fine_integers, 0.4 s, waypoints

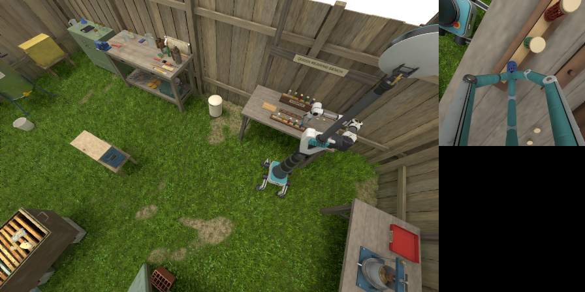R 487 -44 907, 0 0 -100, 100 -10 0, 0, tips 0 -6 200, 5 2 200, -4 3 200. Base. Camera -845 595 2446, 43 13 -89, 30 -95 0
48696,-4357,90667,23267,21104,59,0,0,-597,19960,517,249,20043,-423,256,20049,0,0,0

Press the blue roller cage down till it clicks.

48485,-4534,88639,23267,21089,78,35,0,314,19652,-796,-416,19452,906,-462,19482,-70,32,-4
